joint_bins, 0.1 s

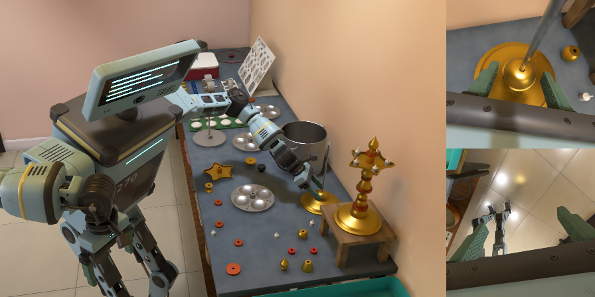R joints 16 122 20 118 124 -85 35, 373 -374 382, 0 0 -100, 0 -100 0, 110. L joints 71 75 -76 90 -151 29 68, 559 559 60, 71 19 -68, 25 -97 -1, 68. Torso joints 436. Base. Camera 988 -841 1169, -45 71 -54, 84 54 0

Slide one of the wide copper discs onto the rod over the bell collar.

128 128 128 128 128 128 128 255 126 138 130 144 126 131 131 157 128 128 128 128
